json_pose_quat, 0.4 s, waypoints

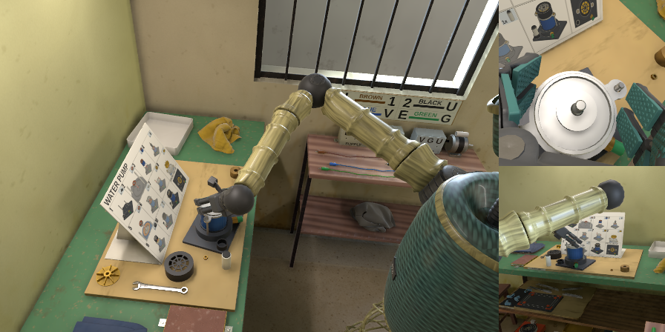R 769 -163 150, 52 -51 -68, -70 -71 0, 90. Base. Camera 474 679 1065, 16 -75 -65, -97 -24 5
{"arm": {"position": [0.769, -0.163, 0.150], "rotation": [0.151, 0.848, -0.347, 0.371], "gripper": 0.090}, "base": [0.000, 0.000, 0.000]}

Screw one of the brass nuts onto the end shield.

{"arm": {"position": [0.768, -0.163, 0.150], "rotation": [0.155, 0.847, -0.345, 0.373], "gripper": 0.102}}
